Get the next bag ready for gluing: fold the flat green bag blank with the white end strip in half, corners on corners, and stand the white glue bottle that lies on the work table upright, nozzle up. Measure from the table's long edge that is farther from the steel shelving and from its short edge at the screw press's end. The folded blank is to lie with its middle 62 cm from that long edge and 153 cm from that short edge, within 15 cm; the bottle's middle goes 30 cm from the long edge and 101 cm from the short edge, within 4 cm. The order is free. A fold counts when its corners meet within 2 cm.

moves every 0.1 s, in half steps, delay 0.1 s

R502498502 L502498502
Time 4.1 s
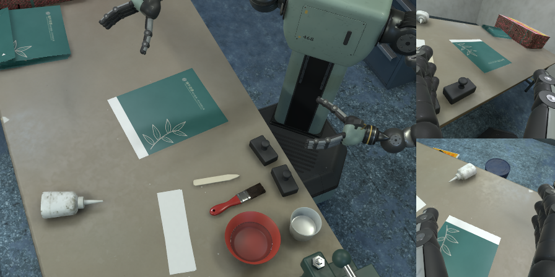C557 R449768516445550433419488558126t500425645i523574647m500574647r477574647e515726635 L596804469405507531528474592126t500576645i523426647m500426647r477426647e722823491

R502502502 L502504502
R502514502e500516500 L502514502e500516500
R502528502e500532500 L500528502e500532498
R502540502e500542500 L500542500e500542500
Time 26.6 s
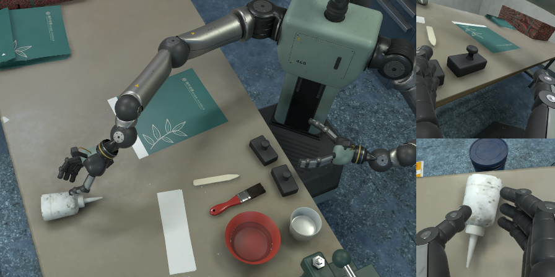C557 R412829422430561464456502590044t500468645i523531647m500530647r477527647e485788522 L596833469405507531528474592126t500576645i523426647m500426647r477426647e722851491

Rt500488500i500512500m500512500r500515500
Rt500487500i500512500m500512500r500515500
Rt500487500i500512500m500512500r500514500
Rt500487500i500512500m500512500r500513500
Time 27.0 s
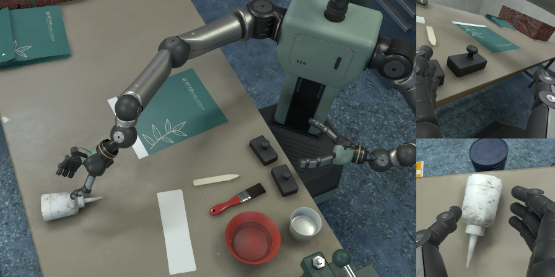C557 R412829422430561464456502590072t500455646i523545647m500544647r477544647e485788522 L596833469405507531528474592126t500576645i523426647m500426647r477426647e722851491

Rt500487499i500512499m500512499r500512499
Rt500488499i500512499m500512499r500512499
Rt500489500i500511500m500512500r500511500
Rt500487500i500508500m500512500r500512500
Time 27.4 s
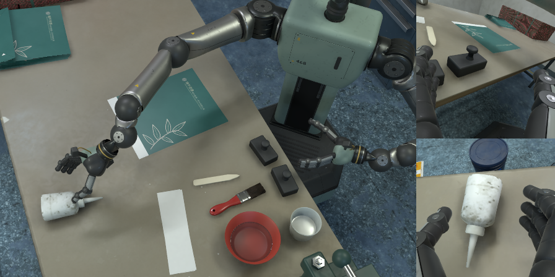C557 R412829422430561464456502590104t500439645i523561647m500561647r477561647e485788522 L596833469405507531528474592126t500576645i523426647m500426647r477426647e722851491

Rt500489500i500509500r500512500
Rt500487500i500512500m500510500r500507501
Rt500491500
Rm500505500r500504500
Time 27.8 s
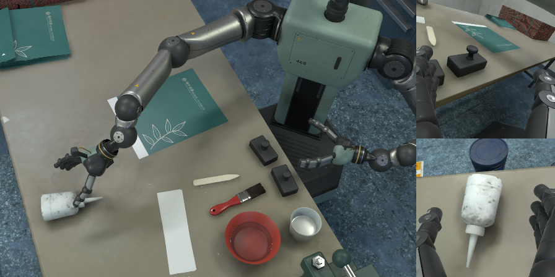C557 R412829422430561464456502590126t500427645i523573647m500572647r477570647e485788522 L596833469405507531528474592126t500576645i523426647m500426647r477426647e722851491

Rm500502500
R500504500500500502500t500503500i500496500m500497500r500498499
R497518490501500506500t500501500i500499500m500499500r500499500
R494534481503500510500t500505502i500498501m500498501r500498501
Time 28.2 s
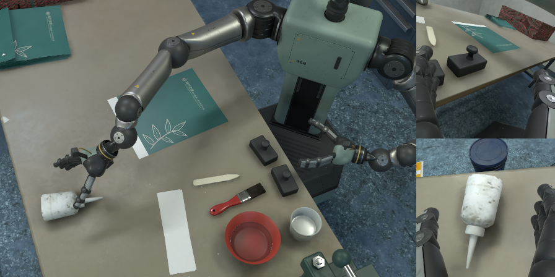C557 R412831421428560464456501590126t500427646i523571647m500572647r477571647e486789521 L596833469405507531528474592126t500576645i523426647m500426647r477426647e722851491

R491540479503500510500t500501500i500499500m500499500r500499500
R492536481501500510500i500499500m500499500r500499500
R492532485501502508500t500503500i500498500m500498500r500498500
R490528487t500498499i500501499m500501499r500501499
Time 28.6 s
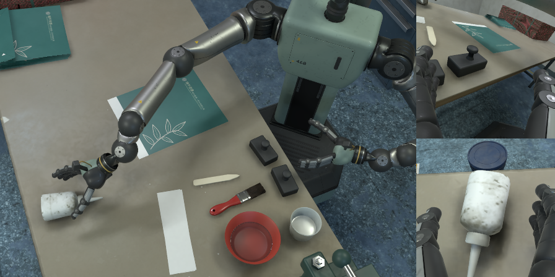C557 R409839417424556466457497590124t500429646i523571647m500571647r477570647e491794514 L596833469405507531528474592126t500576645i523426647m500426647r477426647e722851491

R493522491500500502500t500500499m500500499
R491520495t500502500i500499500m500499500r500499500
R492518497t500499499i500499500m500499500r500499500
R492516497500500502500t500501500
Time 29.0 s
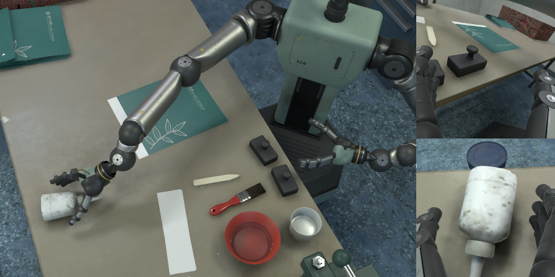C557 R407845415424555466457496590122t500430646i523570647m500570647r477569647e496797508 L596833469405507531528474592126t500576645i523426647m500426647r477426647e722851491

R491512495t500499499i500499500e540520467
R494514499m500499500e540516465
R497514508e524510481
hold
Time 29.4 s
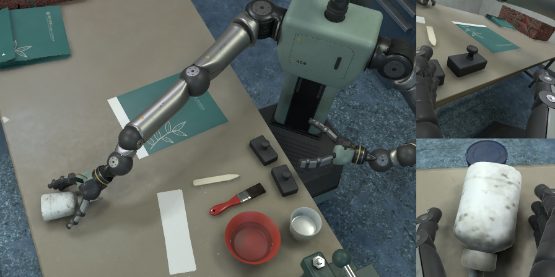C557 R405848414424555466457495590122t500429645i523569647m500569647r477569647e503800502 L596833469405507531528474592126t500576645i523426647m500426647r477426647e722851491

hold
R504496503
Rt500503500i500497500m500498500r500498500
Rt500505500i500495500m500496500r500495500
Rt500505500m500496500
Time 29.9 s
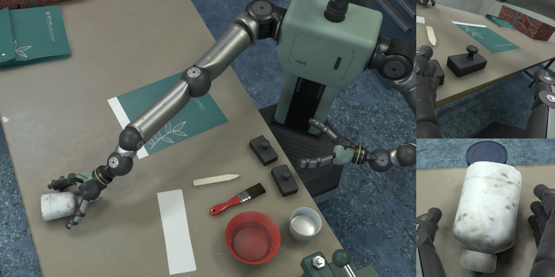C557 R405848414423555466457495590117t500432645i523566647m500566647r477567647e503800502 L596833469405507531528474592126t500576645i523426647m500426647r477426647e722851491

Rt500504500i500496500m500496500r500496500
Rt500503500i500496500m500496500r500496500
Rt500503500i500496500m500496500r500496500
Ri500496500m500496500r500496500
Rt500503500i500496500m500496500r500496500
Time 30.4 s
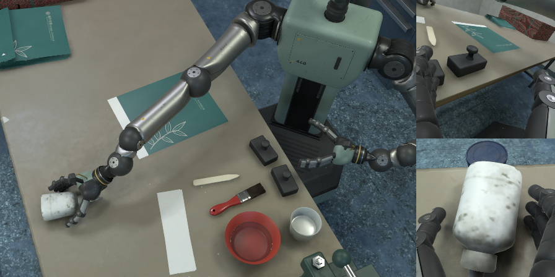C557 R405848413423555466457495590106t500437645i523560647m500560647r477560647e503800502 L596833469405507531528474592126t500576645i523426647m500426647r477426647e722851491

Rt500503500i500496500m500496500r500496500
Rt500504500i500496500m500496500r500496500
Ri500495500m500496500r500496500
Rt500503500i500495500m500496500r500496500
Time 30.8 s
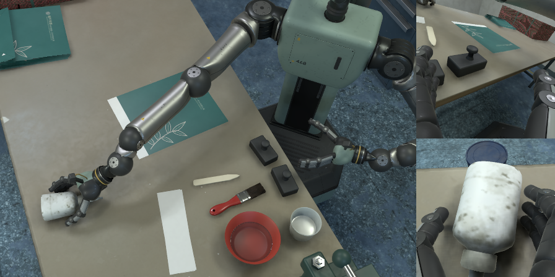C557 R405848413423555466457495590097t500441645i523554647m500555647r477555647e503800502 L596833469405507531528474592126t500576645i523426647m500426647r477426647e722851491

Rt500503500i500495500m500496500r500496500
Rt500504500i500495500m500496500r500495500
Rt500504500i500495500m500496500r500495500
Rt500504500i500495500m500496500r500495500
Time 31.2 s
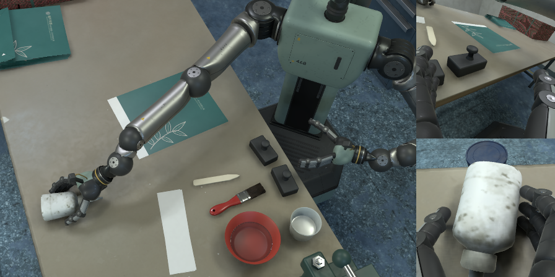C557 R405848414423554466457495590090t500444645i523550647m500551647r477550647e503800502 L596833469405507531528474592126t500576645i523426647m500426647r477426647e722851491

Rt500504500i500501500m500496500r500495500
Rt500504500i500501500m500496500r500495500
Rt500505500m500496500r500495500
Rt500505500m500495500r500495500
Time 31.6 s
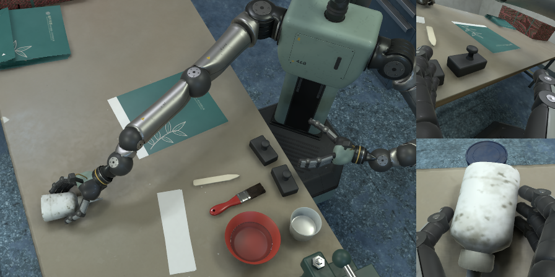C557 R405848414423554466457495590081t500448645i523550647m500547647r477545647e503800502 L596833469405507531528474592126t500576645i523426647m500426647r477426647e722851491

Rt500505500m500495500r500495500
Rt500504500m500501500r500495500
Rt500504500m500501500r500495500
Rr500495500
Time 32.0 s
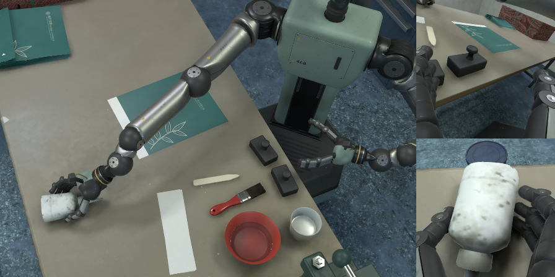C557 R405848414423554466457495590076t500452645i523550647m500546647r477540647e503800502 L596833469405507531528474592126t500576645i523426647m500426647r477426647e722851491

Rt500499500r500495500
Rr500495500
Rr500495500
Rr500495500
Rt500501500r500499500
Rt500506500i500497500m500498500r500498499
Rt500511500i500495500m500495500r500495499
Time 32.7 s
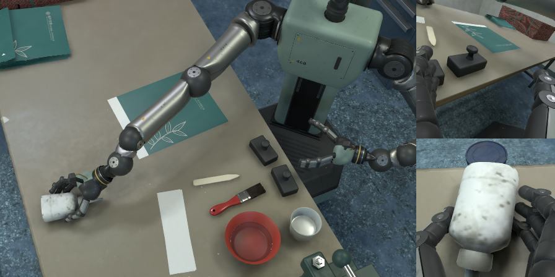C557 R405848414423554466457495590075t500453645i523548647m500546647r477536647e503800502 L596833469405507531528474592126t500576645i523426647m500426647r477426647e722851491

Rt500514499i500493500m500493500r500493499
Ri500494500m500493500r500492499
Rt500513499i500492500m500490500r500489499
Rr500488499
